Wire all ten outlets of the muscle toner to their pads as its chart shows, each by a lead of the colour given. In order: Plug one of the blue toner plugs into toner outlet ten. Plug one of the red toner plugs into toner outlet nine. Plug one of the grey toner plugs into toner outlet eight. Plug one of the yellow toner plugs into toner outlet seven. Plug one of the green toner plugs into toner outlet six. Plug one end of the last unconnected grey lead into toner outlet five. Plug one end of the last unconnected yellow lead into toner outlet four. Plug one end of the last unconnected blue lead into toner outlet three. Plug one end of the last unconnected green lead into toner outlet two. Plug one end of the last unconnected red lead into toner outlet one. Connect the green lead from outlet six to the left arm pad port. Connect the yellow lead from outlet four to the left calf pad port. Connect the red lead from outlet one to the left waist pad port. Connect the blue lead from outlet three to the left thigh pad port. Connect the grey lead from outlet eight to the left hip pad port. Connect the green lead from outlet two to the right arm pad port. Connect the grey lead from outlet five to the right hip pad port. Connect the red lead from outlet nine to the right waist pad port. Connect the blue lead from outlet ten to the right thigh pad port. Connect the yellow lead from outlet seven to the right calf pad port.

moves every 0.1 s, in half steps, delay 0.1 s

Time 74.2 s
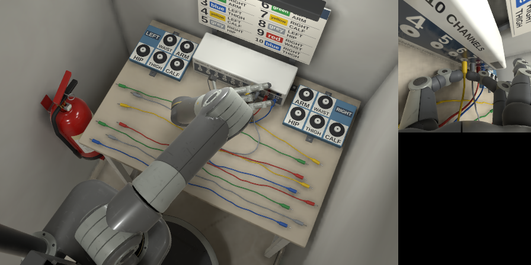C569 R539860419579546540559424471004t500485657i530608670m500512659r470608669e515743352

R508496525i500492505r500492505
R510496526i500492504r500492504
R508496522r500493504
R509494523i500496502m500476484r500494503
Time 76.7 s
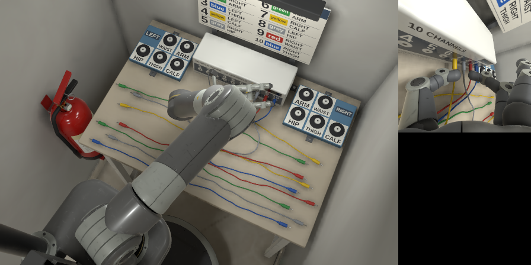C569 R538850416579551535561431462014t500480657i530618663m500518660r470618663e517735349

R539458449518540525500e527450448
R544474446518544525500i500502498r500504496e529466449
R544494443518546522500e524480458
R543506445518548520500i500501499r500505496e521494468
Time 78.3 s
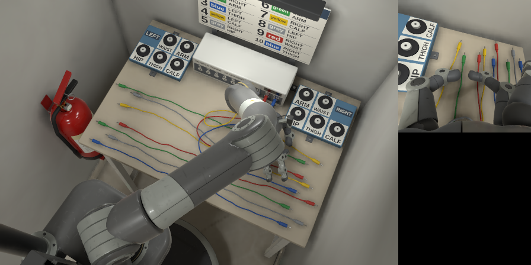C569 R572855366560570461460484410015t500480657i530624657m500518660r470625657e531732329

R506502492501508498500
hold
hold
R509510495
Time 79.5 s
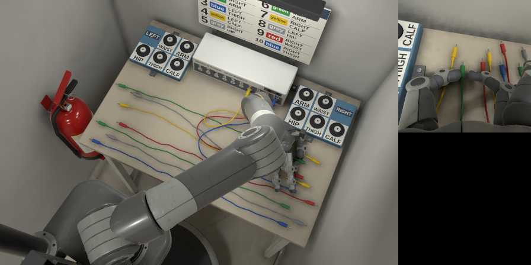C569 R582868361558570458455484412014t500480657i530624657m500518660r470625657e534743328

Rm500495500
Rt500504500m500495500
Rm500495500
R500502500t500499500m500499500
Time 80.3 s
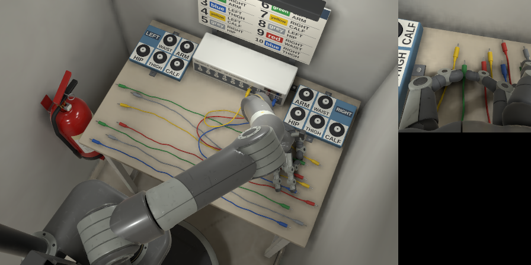C569 R583868361558570458455484412004t500484657i530620661m500512660r470622660e534744328

Ri500492506r500492506
Rt500512493i500492505m500480488r500492506
Ri500492505r500492506
R500500500t500514491i500492505m500477485
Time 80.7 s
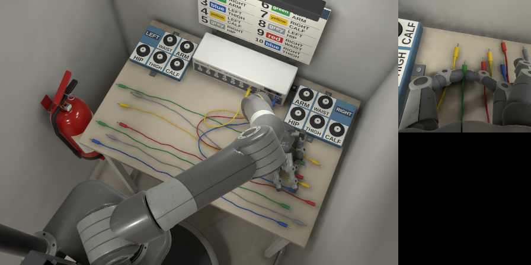C569 R582868361558570458455484412004t500485658i530610668m500512661r470618662e534744328

R500494500t500516490i500492504m500475483r500492506
R502482501500498500500i500492504r500492506
R501462506499490502500i500493504r500492505
R495444509499482504500r500492505e505448475
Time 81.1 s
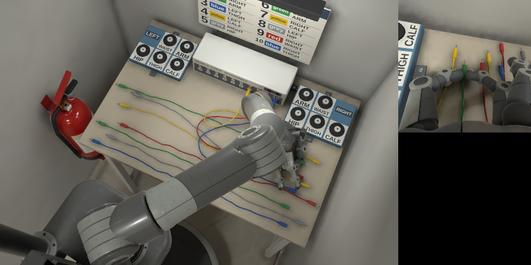C569 R583865361558570458457483412004t500485658i530600673m500512661r470611668e534742328

R490426515498470506500i500496503r500492505e503432468
R488420521494460508500i500496502r500492505e498424465
R480424530491454508500e494430467
R474434535489450507500e493440471
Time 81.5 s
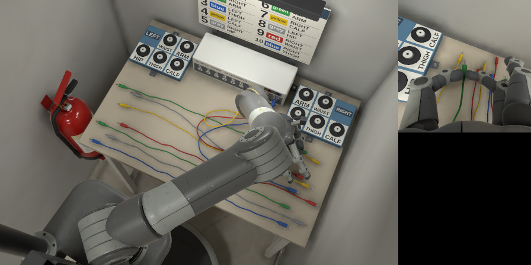C569 R580849365564572471482478404004t500485658i530595676m500512661r470601674e534728321

R464454541487450503500e491456482
R459472544487450500500e492474494
R449490549487448497500e491488508
R444498553485448493500e490496518
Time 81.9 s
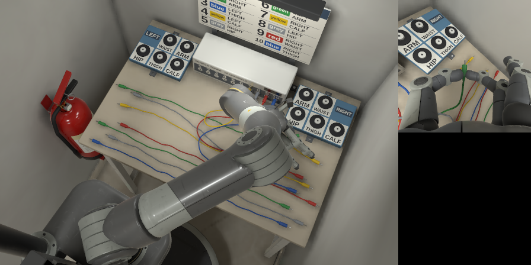C569 R571840377571570494525467409004t500485658i530594676m500512661r470599675e532717317

R437504555485450490500e489504530
R433508556485452487500e486510540
R428514560484452485500e484520549
R423518559483454483500e480526556
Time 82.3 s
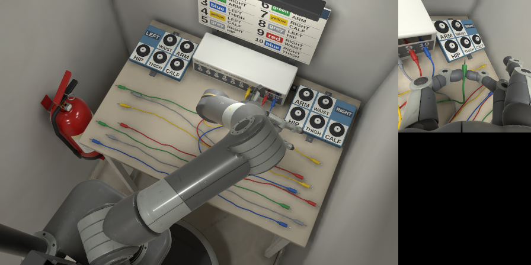C569 R558841388575565511550455426004t500485658i530594676m500512661r470599675e529718323

R422522560484456482500e472532565
R419526561485460480500e469542570
R419526561485462477500e460544574
R425526557486466476500e456544573
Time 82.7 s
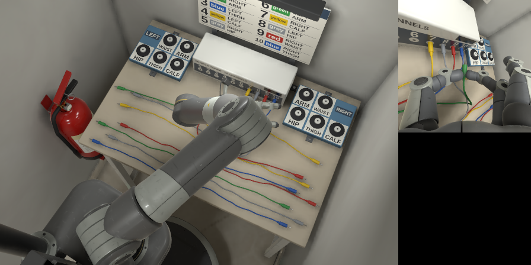C569 R538847404578554531562436455004t500485658i530594676m500512661r470599675e521727341

R434528552488472480500e459548562
R449532546490480484500
R470536537493486489500
R487534531498492493500
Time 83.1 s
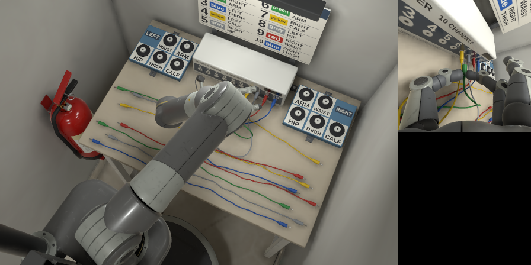C569 R527854414579547539559425471004t500485658i530594676m500512661r470599675e513737353

R499530523500496497500
R506522515
R507512511
R505506507
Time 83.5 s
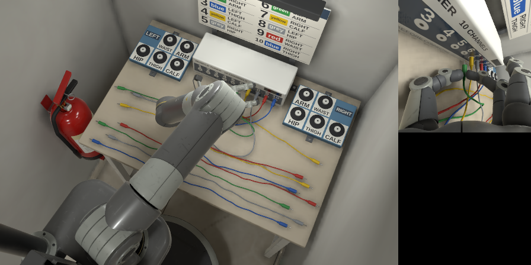C569 R527859418579546541559424472004t500485658i530594676m500512661r470599675e511742356

hold
hold
hold
hold
R502498504499502502500
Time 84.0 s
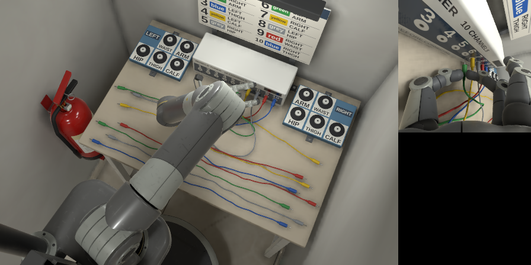C569 R528859419579546541559424472004t500485658i530594676m500512661r470599675e511743356

R504498511497504503500
R505498512496504502500
R505498512496502502500
R505498512497502503500e507504495
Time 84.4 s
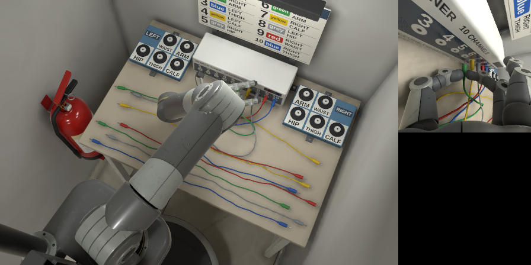C569 R529859421579548538559424472004t500485658i530594676m500512661r470599675e511742356

R505500509e507506495
R505502507e499504502
R502498507
hold
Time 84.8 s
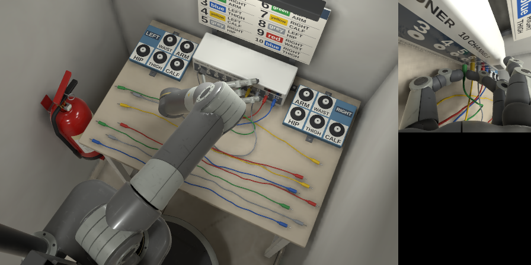C569 R530859422579550537560425473004t500485658i530594676m500512661r470599675e511743355

hold
R503500505
hold
hold
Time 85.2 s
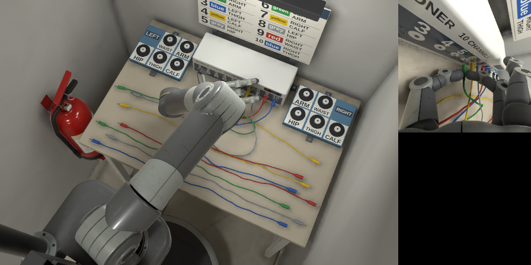C569 R530859423579550537560425473004t500485658i530594676m500512661r470599675e511743356

R502498504
R500498500
R500500497
R498500493503498500500
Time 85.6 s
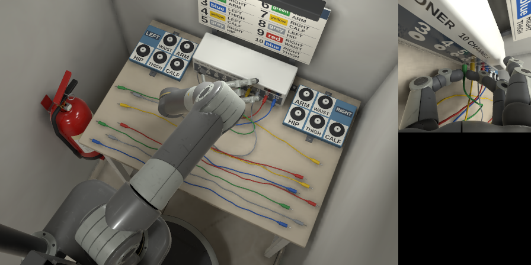C569 R529859423579550537560425473004t500485658i530594676m500512661r470599675e511742356

R498500493504492498500
R498500493505490497500
R498500496505492497500
hold
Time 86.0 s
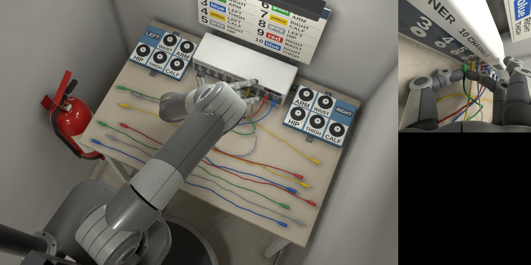C569 R529859421577547543560425473004t500485658i530594676m500512661r470599675e512742355

hold
R500500503
R502500504
R503500505
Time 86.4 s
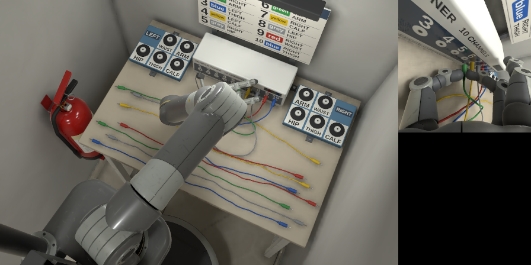C569 R529859422577546544560425473004t500485658i530594676m500512661r470599675e512743355

R503500505
R502500507
hold
R500500503
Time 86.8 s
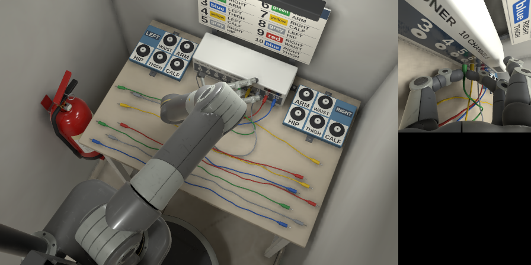C569 R530859423577546544560425473004t500485658i530594676m500512661r470599675e512743355

hold
hold
R502498504
R503498505
R504500508
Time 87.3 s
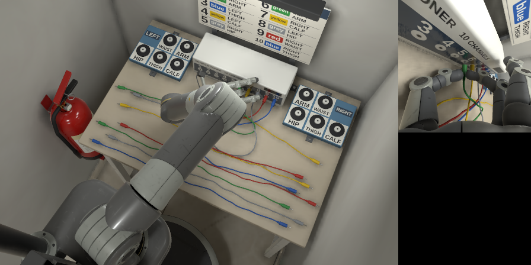C569 R530859423577546543560425473004t500485658i530594676m500512661r470599675e512743355

R505500509
R505498509
R504500508
hold
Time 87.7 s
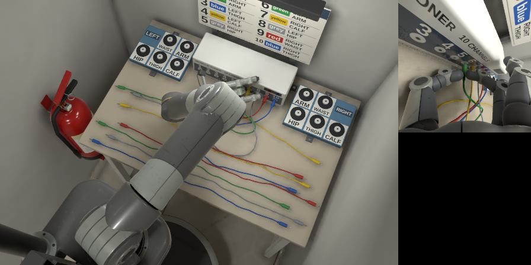C569 R530859424577546543560425473004t500485658i530594676m500512661r470599675e512743355

hold
R503498503t500512493m500480487r500500499
R500498500t500504498m500492496r500500499
Rt500499500m500501500r500501500
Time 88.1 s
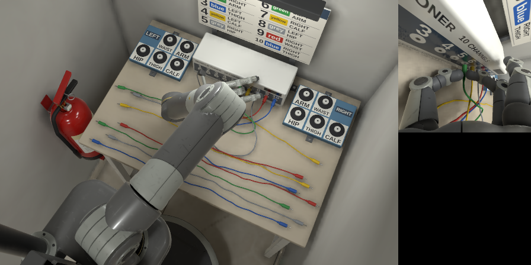C569 R530859424577546544560425473004t500485658i530594676m500512661r470599675e512743355

R501500498t500498500m500502500r500501500
Rt500496500m500504500
Rt500495500m500505500
R503504497500502500500t500495500i500515492m500506500r500512493
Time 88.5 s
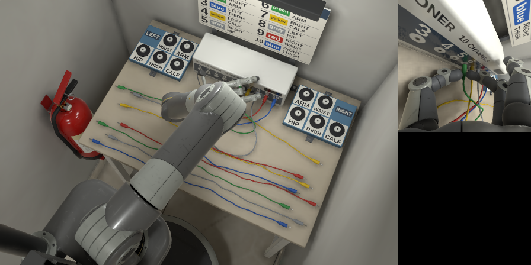C569 R531859424577546544560425473009t500482658i530594676m500515661r470600675e512743355

R505506494500504500500i500520489m500504499r500518488
R506506492500504500500t500499499i500522487m500502499r500518488
R508506494500504500500t500506499i500519486m500494499r500515488
Rt500506500m500495500e507508495
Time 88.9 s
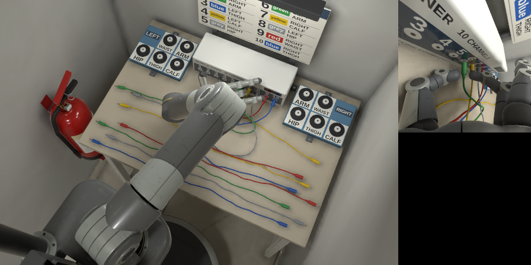C569 R532860423578546542559425472016t500479658i530617664m500519660r470617663e512744355

R502502501m500495500
Rt500498500i500503497m500495500
Rt500501498m500495497r500499500
Rt500508495i500499500m500486491r500495504
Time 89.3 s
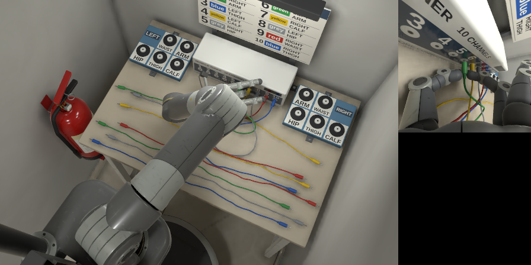C569 R532860423579546541559425471008t500482658i530621660m500513661r470624657e512745355

Rt500515491i500496503m500478485r500493506
Rt500516491i500494505m500477485r500492506
R500500503t500516491i500495504m500477485r500492506
R504500508i500496503m500476485r500492506
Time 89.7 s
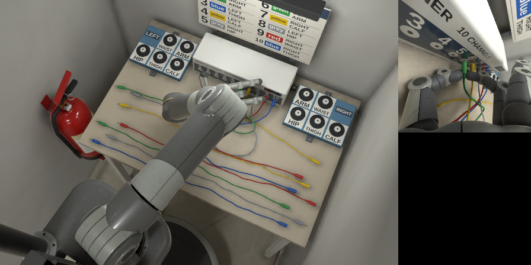C569 R532860423579546541559425471004t500484657i530613667m500512659r470615665e512745355

R507498514i500496502r500492505
R509498518i500497502r500492505
R511498522i500498501r500492505
R511496524i500495503r500492505
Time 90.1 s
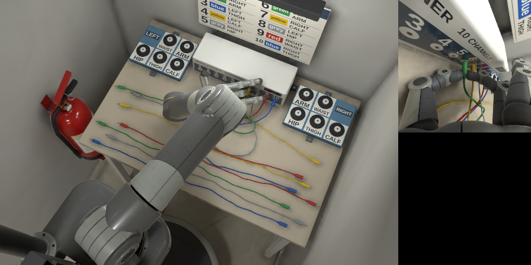C569 R533861424578547541559425472004t500485656i530609669m500512659r470606670e512745355

R509496520r500492504
R511496522
Ri500496502m500475484r500496502
Rr500497501
hold
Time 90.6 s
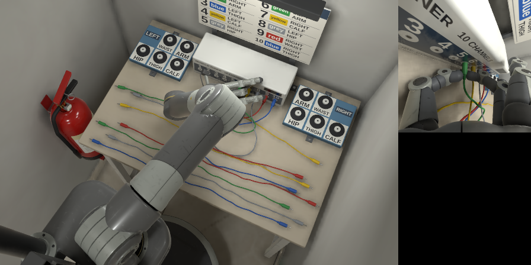C569 R533861425578547541560425472004t500485656i530601674m500512659r470596676e512745355

Ri500497501
hold
R509496518t500509496m500484492
R504496508t500502499i500502499m500496499
R502496504t500499500m500501500
R503498503t500498500m500502500
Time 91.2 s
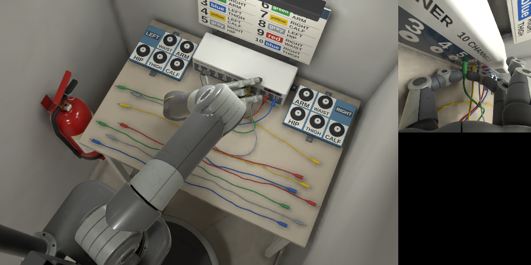C569 R533861424578547541560425472006t500484656i530600674m500513659r470595676e512745355

Rt500497500m500503500
R503498503t500497500
Rm500502500
Rt500498500
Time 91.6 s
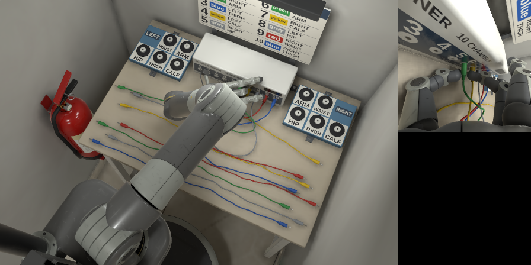C569 R533860425579546541559425471012t500480656i530601674m500516659r470595676e512745355

hold
R498500499t500500499m500499500
R496496499
R488492498t500501500
R478488495499500502500i500505498m500501500r500506498
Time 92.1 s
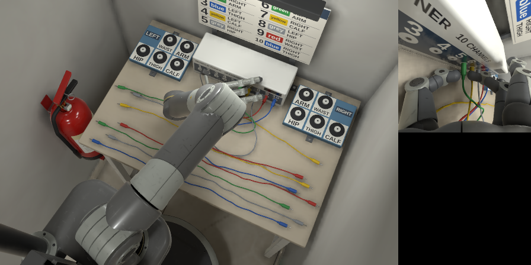C569 R532860425579546541559425471013t500480656i530601674m500516659r470595676e512744355

R468484489493496505500t500501501i500512493r500514493
R454478483488490511500t500500502i500515490m500502501r500519489e509462486
R438474475485484516500i500512491r500516490
R426474468479476522500i500512491r500515489
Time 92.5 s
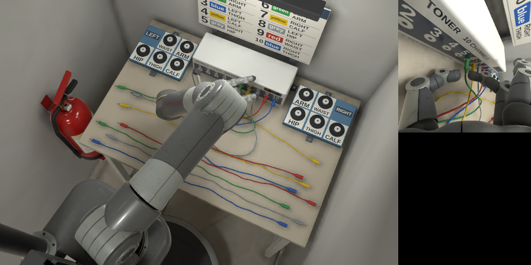C569 R523856422573553542565427479014t500480657i530613666m500517659r470611668e512739354

R417476463474470525500i500508493r500510492e517428460
R412480462474468528500i500506495r500507494
R411488461477466528500
R408496461480464528500r500502498e519456458
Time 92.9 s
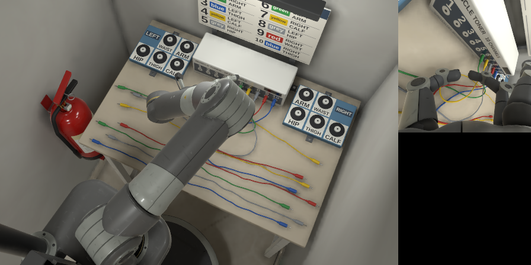C569 R502851413548575546580441512014t500480658i530624657m500517660r470623658e515721345

R406502460483462530500e523472457
R406508460486460530500e527482457
R408508461489460530500e526492462
R406508460492460529500e528498463
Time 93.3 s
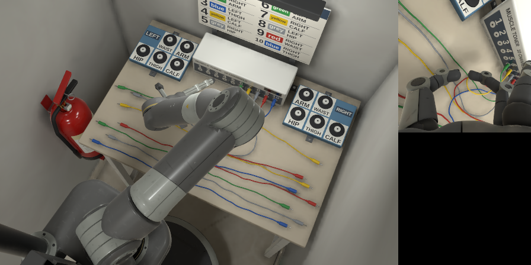C569 R483852405522586547583458538014t500480658i530624657m500517660r470624657e519717339

R408506458496460527500e529506464
R408504458498460527500e531518466
R406502460502460530500e535528464
R406504460504460529500e540542463
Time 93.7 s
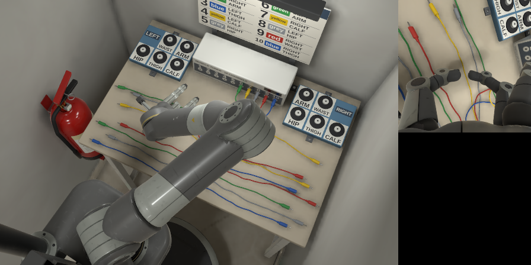C569 R462853396491588546574475563014t500480658i530624657m500517660r470624657e524718332

R408506458507460529500e542562465
R409508457512460530500
R413508458513464529500
R422508462513468526500
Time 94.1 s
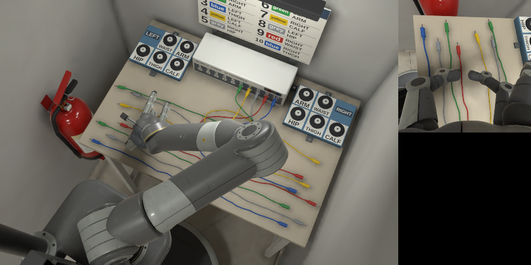C569 R441855387460580544556484581014t500480658i530624657m500517660r470624657e533730325

R437508469511474522500
R455506479507482516500
R475502487504490511500
R489500494
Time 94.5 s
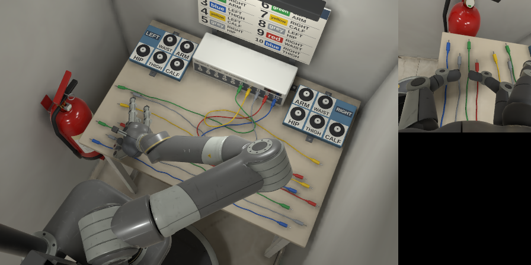C569 R428855381442570541543484589014t500480658i530624657m500517660r470624657e538745319

hold
R500502500502500501500
hold
R500500500
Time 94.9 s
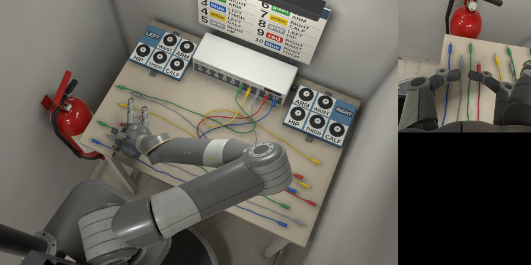C569 R428856380441570541543484589014t500480658i530624657m500517660r470624657e538746318

R495504503
R485514509
R476524514
R465536518498502499500
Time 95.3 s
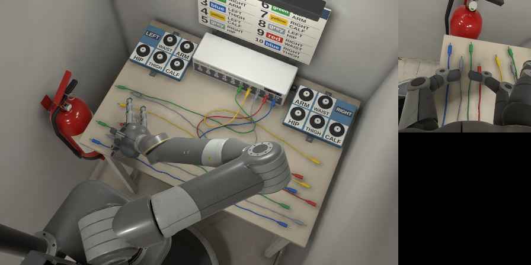C569 R426858382441569541543484589014t500480658i530624657m500517660r470624657e538749320

R462542518498504499500
R473538511
R486528504
R496518502
